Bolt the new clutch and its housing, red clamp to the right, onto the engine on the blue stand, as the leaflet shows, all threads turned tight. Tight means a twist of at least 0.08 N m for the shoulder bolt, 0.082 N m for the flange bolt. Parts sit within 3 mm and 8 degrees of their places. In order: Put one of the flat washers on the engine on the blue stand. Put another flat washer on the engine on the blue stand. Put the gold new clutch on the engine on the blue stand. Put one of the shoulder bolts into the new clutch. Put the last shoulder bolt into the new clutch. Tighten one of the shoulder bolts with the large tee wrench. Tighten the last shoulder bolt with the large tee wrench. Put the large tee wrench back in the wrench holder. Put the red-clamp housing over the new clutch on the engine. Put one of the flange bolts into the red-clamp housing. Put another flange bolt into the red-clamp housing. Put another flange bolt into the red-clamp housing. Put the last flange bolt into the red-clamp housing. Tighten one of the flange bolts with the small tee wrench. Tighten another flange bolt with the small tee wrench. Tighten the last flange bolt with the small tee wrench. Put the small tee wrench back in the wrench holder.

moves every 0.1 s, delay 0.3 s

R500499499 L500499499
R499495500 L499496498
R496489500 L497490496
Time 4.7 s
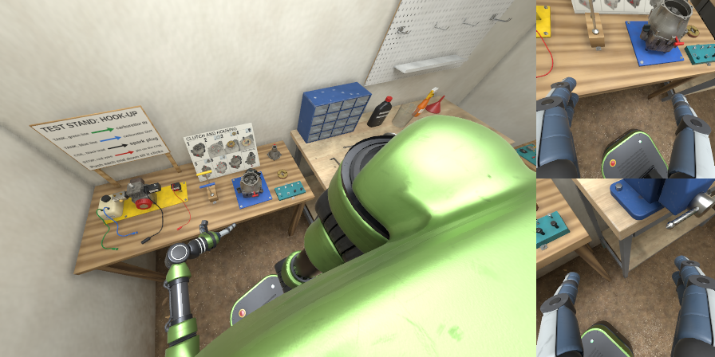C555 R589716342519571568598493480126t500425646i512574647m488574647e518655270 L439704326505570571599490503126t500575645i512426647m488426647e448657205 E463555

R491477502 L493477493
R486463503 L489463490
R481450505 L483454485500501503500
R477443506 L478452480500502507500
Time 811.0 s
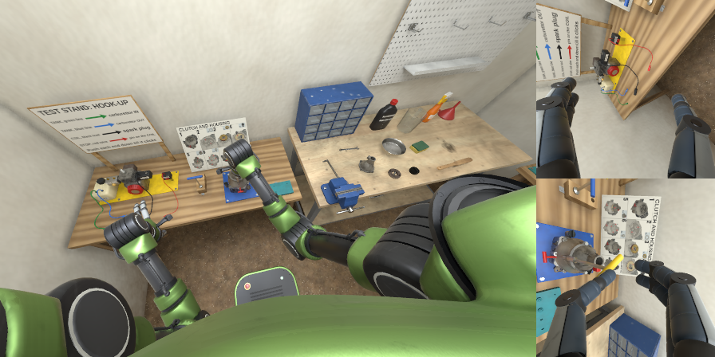C558 R456660376452559565466419548026t500478645i512521646m488521646e526648287 L383671311453565560539576449126t500575645i512426647m488426647e451655223 E488558

R510499514501433500500
R507499515500434500500
R504501513500440500500
R502505511501450500500
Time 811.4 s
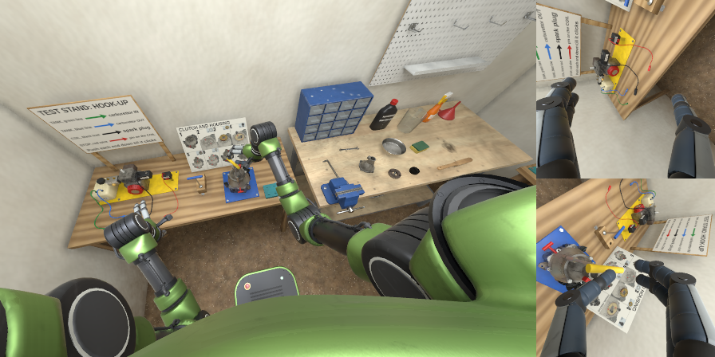C558 R460660378420558513442419509026t500478645i512521646m488521646e529643300 L383671311453565560539576449126t500575645i512426647m488426647e451655223 E488558

R501511507501464500500
R501517503501478499500
R501521499501488499500
R500522498501493500500
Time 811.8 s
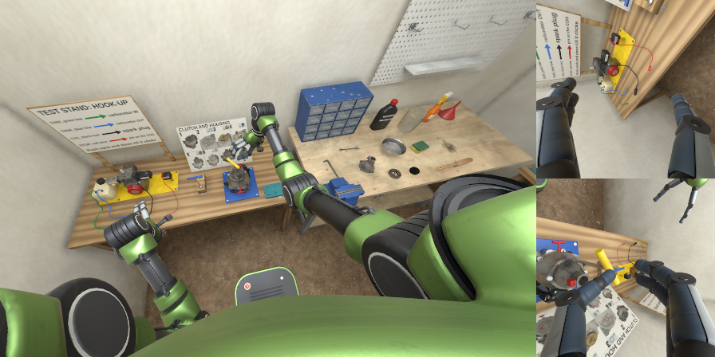C558 R462661382431558457451418469026t500478645i512521646m488521646e524626321 L383671310453565560539576449126t500575645i512426647m488426647e451655222 E488558

R498520496501496500500
R496516494
R494512493
R495509493
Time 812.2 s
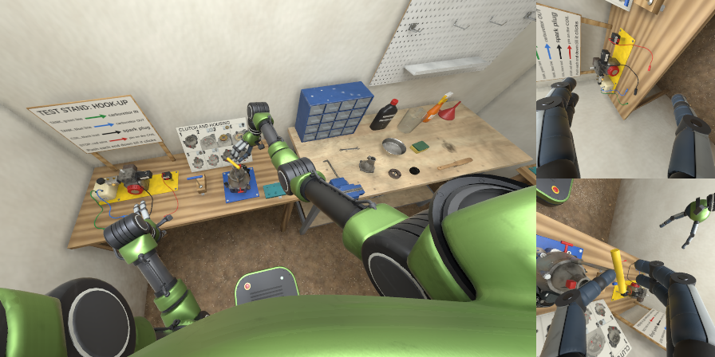C558 R462667383442558443458419459026t500478645i512521646m488521646e521618327 L383671310453565560539576449126t500575645i512426647m488426647e451655222 E488558

R496505494
R499502496500500500500
hold
hold
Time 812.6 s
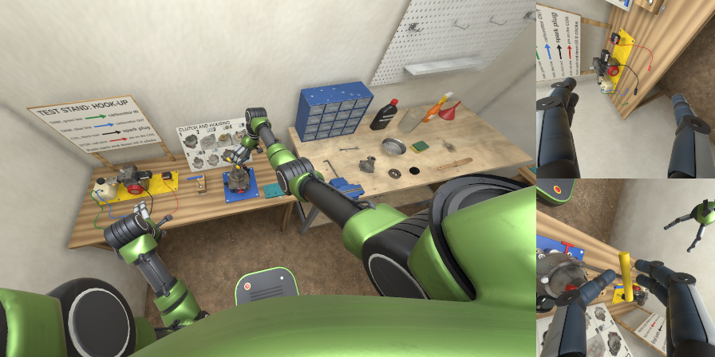C558 R460672381443558442459419458026t500478645i512521646m488521646e519618326 L383671310453565560539576449126t500575645i512426647m488426647e451655222 E488558

hold
R500499499500499500500
R499498499500497499500
hold
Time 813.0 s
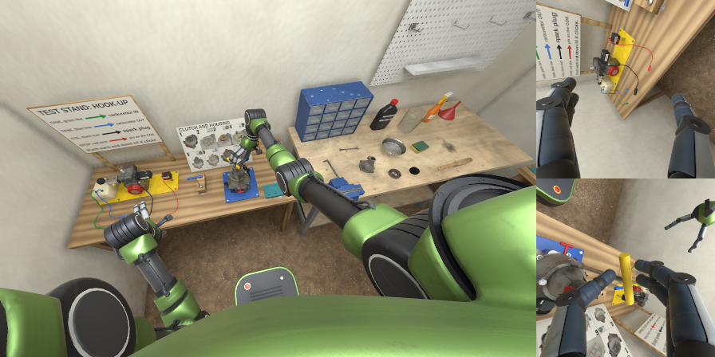C558 R460673381443558442459419458026t500478645i512521646m488521646e519618326 L383671310453565560539576449126t500575645i512426647m488426647e451655222 E488558

hold
hold
hold
R501499498t500504500i500496500m500497500
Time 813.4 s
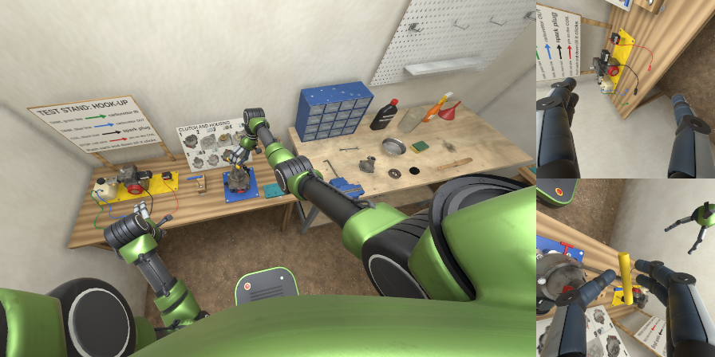C558 R459673381445559441460419457026t500478645i512521646m488521646e518616327 L383671310453565560539576449126t500575645i512426647m488426647e451655222 E488558

Rt500505500m500496500
Rt500505500i500496500
Rt500505500i500495500m500496500
Rt500505500m500496500
Rt500505500i500495500m500496500
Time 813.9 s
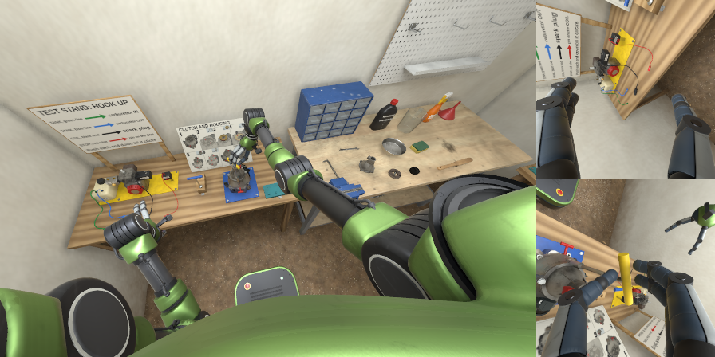C558 R459673381445559441460419457020t500481645i512518646m488519646e518616327 L383671310453565560539576449126t500575645i512426647m488426647e451655222 E488558

Rt500505500i500495500m500496500
Rt500500499i500500499m500496500
Rt500506498i500495498m500497499
Rt500516492i500487494m500489495
Rt500526486i500480491m500482491
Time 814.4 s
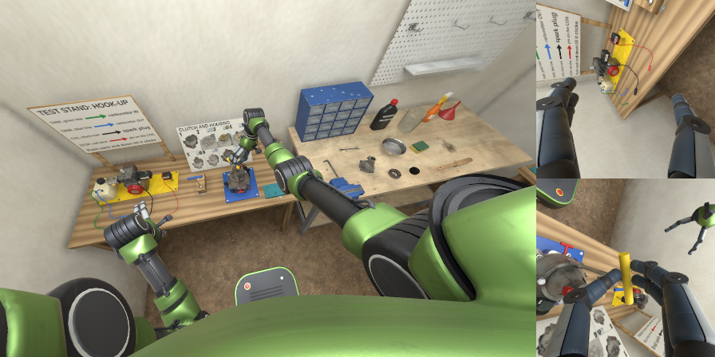C558 R459673380445559441460419457011t500486646i512514647m488514647e518616327 L383671310453565560539576449126t500575645i512426647m488426647e451655222 E488558

Rt500527484i500479490m500480490
Rt500526485
R501499498500502501500t500525486i500479490
R501499498500503501500
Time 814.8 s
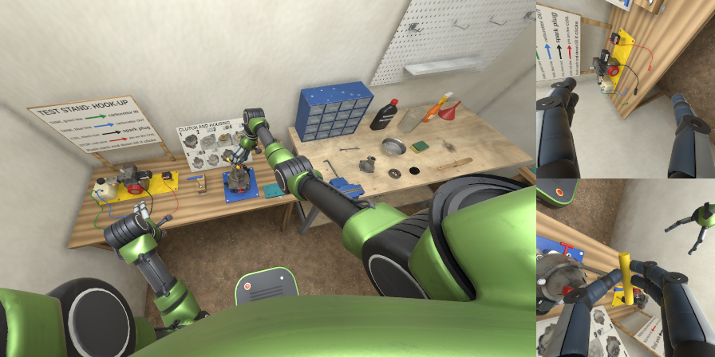C558 R459673380445559441460419457008t500488645i512513646m488513646e518616327 L383671310453565560539576449126t500575645i512426647m488426647e451655222 E488558

R501499498500504501500
R501499498501504500500
hold
hold
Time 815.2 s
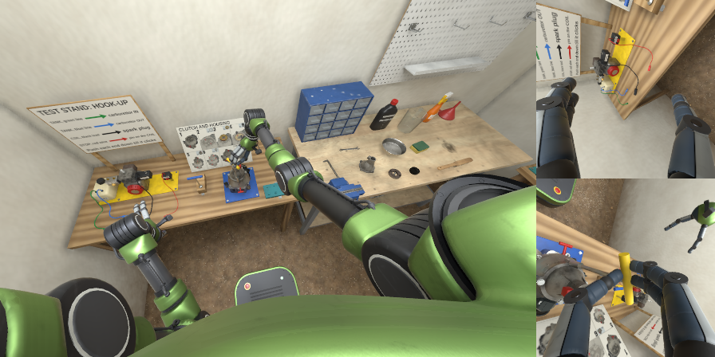C558 R459673380443558442459419458007t500488644i512513646m488513646e519617327 L383671310453565560539576449126t500575645i512426647m488426647e451655222 E488558

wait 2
R501500498500502500500
R501500498500505500500
R502500497500509500500
R502499497500513500500
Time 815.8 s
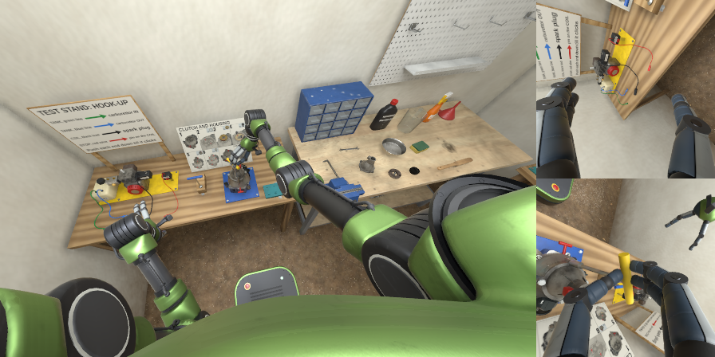C558 R459673380442559444458419459007t500488644i512513646m488513646e519620325 L383671310453565560539576449126t500575645i512426647m488426647e451655222 E488558

R502500497500516501500
R502500497500517501500
R501500497500518501500
R501500496500518500500
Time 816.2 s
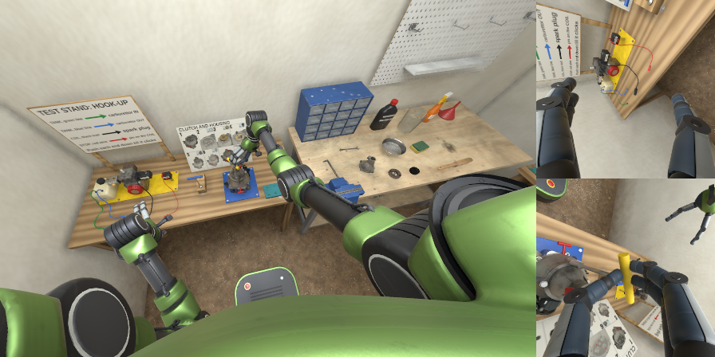C558 R459673380436559450454419464007t500488644i512512646m488513646e522625321 L383671310453565560539576449126t500575645i512426647m488426647e451655222 E488558

R500500496500517500500
R500500496500516500500
R500500496500515500500
R500500497500514500500m500479490
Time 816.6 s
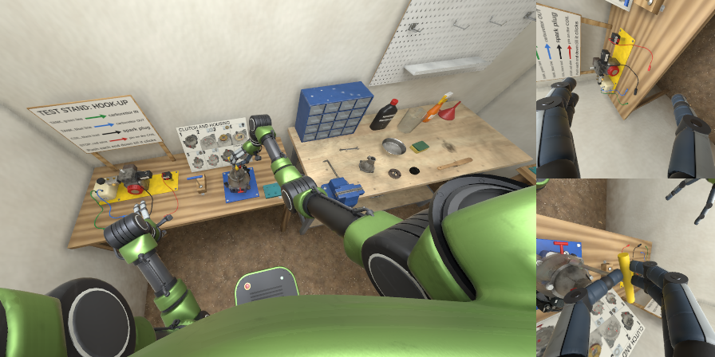C558 R459673380427558465448419474007t500489644i512512645m488514646e525633315 L383671310453565560539576449126t500575645i512426647m488426647e451655222 E488558

R500500497500513500500
R500500497500512500500
R499500497500511500500
R499500497500510501500
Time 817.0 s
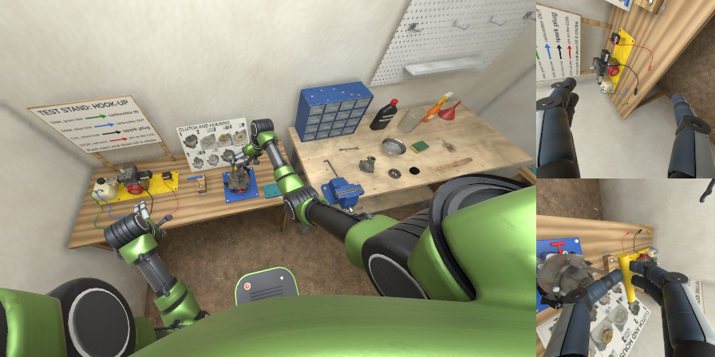C558 R458673379422558478444419483007t500489644i512512645m488514646e527637309 L383671310453565560539576449126t500575645i512426647m488426647e451655222 E488558

R499500498500509501500i500481492
R500500498500507501500
hold
Rt500524487m500477489
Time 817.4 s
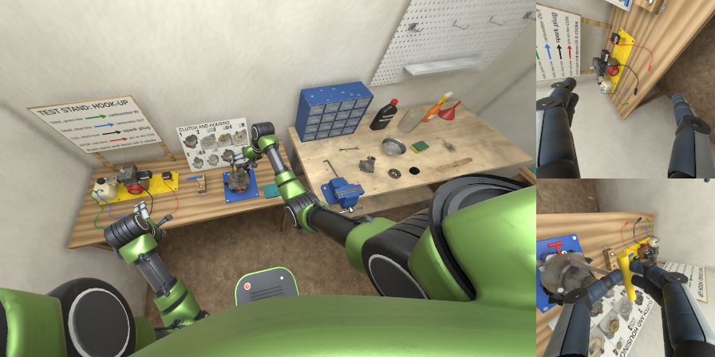C558 R458673379420558487443419489007t500489644i512512645m488514646e528639306 L383671310453565560539576449126t500575645i512426647m488426647e451655222 E488558

hold
hold
Rt500513494i500490496m500488495
Rt500501500i500499500m500499500
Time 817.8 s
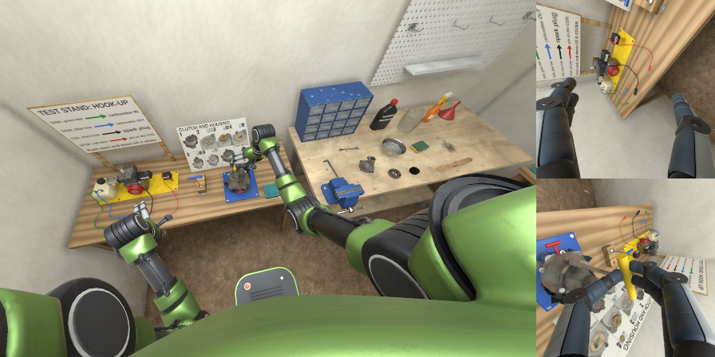C558 R458673379419557491443418492007t500489644i512512645m488514646e528641305 L383671310453565560539576449126t500575645i512426647m488426647e451655222 E488558

Rt500499500i500501500m500501500
Rt500497500i500502500m500502500
Rt500496500i500503500m500503500
Rt500494500i500505500m500504500
Rt500494501m500504500
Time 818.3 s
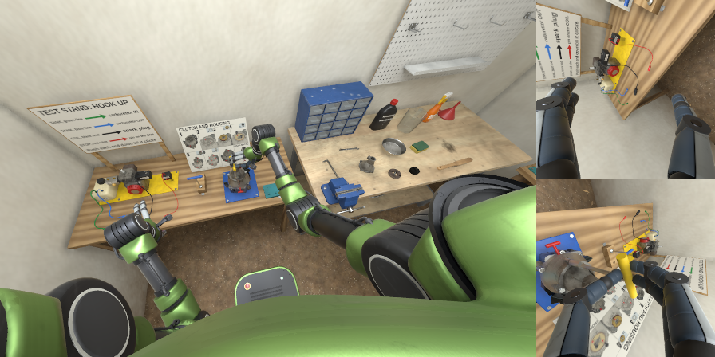C558 R458673379419557491443418492011t500487645i512514646m488516647e528641304 L383671310453565560539576449126t500575645i512426647m488426647e451655222 E488558

Rm500501500
Ri500502501
hold
Rt500499500
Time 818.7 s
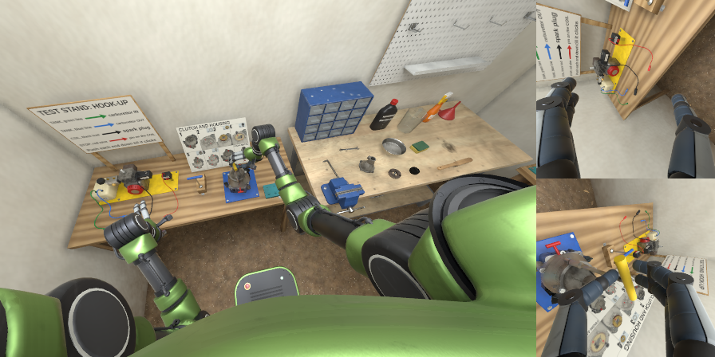C558 R458673379419558491443418493022t500481645i512518646m488520647e528641304 L383671310453565560539576449126t500575645i512426647m488426647e451655222 E488558

hold
hold
R500499499500499499500
R500499499500498498500
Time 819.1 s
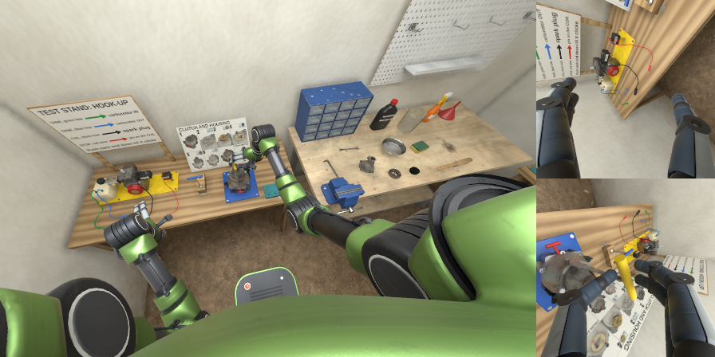C558 R458673379419558491443418493024t500479646i512520647m488520647e528641304 L383671310453565560539576449126t500575645i512426647m488426647e451655222 E488558

R500498499501496496500
R501498500502494494500
R501498501502492492500
R501498501502491492500
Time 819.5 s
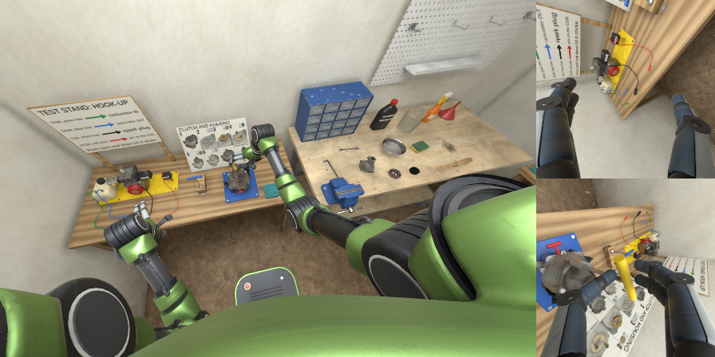C558 R458673379420559490442419492024t500479645i512520647m488520647e528640305 L383671310453565560539576449126t500575645i512426647m488426647e451655222 E488558

R500498500502490492500
R500498500502490492500
R500498500501490492500
R500498500501490492500
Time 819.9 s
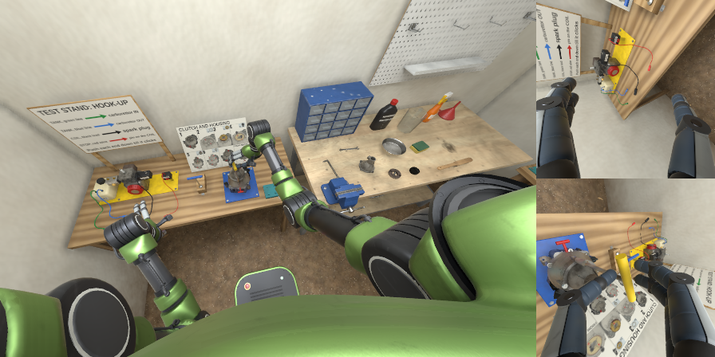C558 R458673379426566485436425484024t500479645i512520647m488520647e526638308 L383671310453565560539576449126t500575645i512426647m488426647e451655222 E488558

R501499500501491494500
R501499500501493495500
hold
hold
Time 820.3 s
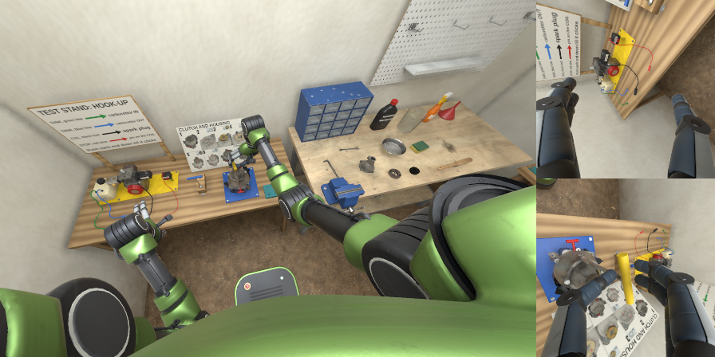C558 R458673379435572477432431476024t500479645i512520647m488520647e522634311 L383671310453565560539576449126t500575645i512426647m488426647e451655222 E488558

hold
Rt500504500i500495500m500496500
Rt500505500m500495500
Rt500505500i500494500m500495500
Rt500505500i500494500m500495500
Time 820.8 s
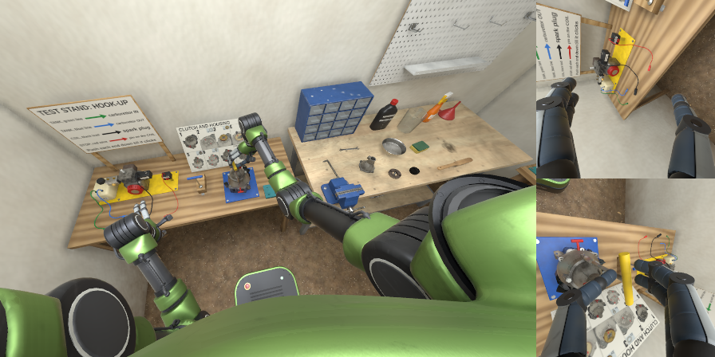C558 R458673379438575475431433472024t500479645i512520647m488520647e520632313 L383671310453565560539576449126t500575645i512426647m488426647e451655222 E488558

R501499499t500505500i500494500m500495500
Rt500505500i500494500m500495500
Rt500505498i500495498m500496498
Rt500515492i500487493m500488494
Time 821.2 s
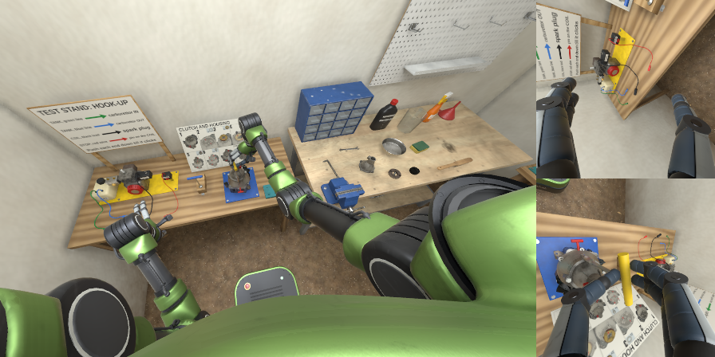C558 R458673379438575475431433472012t500485646i512513647m488514647e520632313 L383671310453565560539576449126t500575645i512426647m488426647e451655222 E488558

Rt500525486i500480489m500481490
Rt500527484i500479489m500479490
hold
Rt500525486
Ri500479490
hold
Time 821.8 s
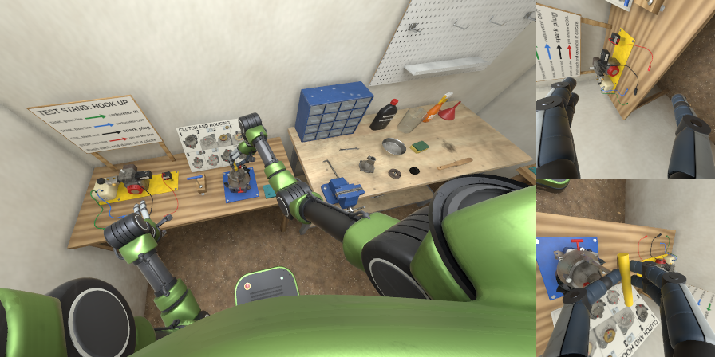C558 R458673379438575475431433472007t500487644i512511646m488512646e520632313 L383671310453565560539576449126t500575645i512426647m488426647e451655222 E488558

hold
Rt500513494i500489496m500489496
Rt500501500i500499500m500499500
Rt500499500i500501500m500501500
Rt500498500i500503500m500503500
Rt500497499i500504499m500504499
Rm500504500
hold
Rt500498500i500503500
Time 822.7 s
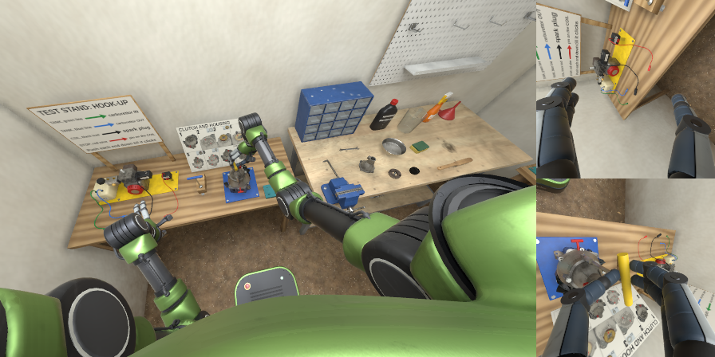C558 R458673379438575475431433472014t500484645i512514646m488515646e520632313 L383671310453565560539576449126t500575645i512426647m488426647e451655222 E488558

Rt500498501i500503501m500502500
hold
hold
R500499500
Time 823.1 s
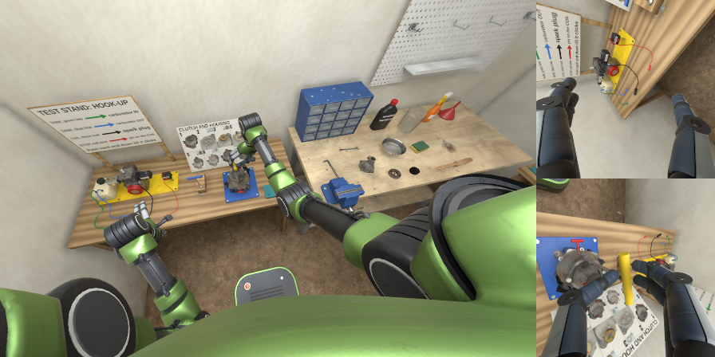C558 R458673379438575475431433472019t500482644i512517646m488517646e520632313 L383671310453565560539576449126t500575645i512426647m488426647e451655222 E488558

R500498501500499501500
hold
hold
hold
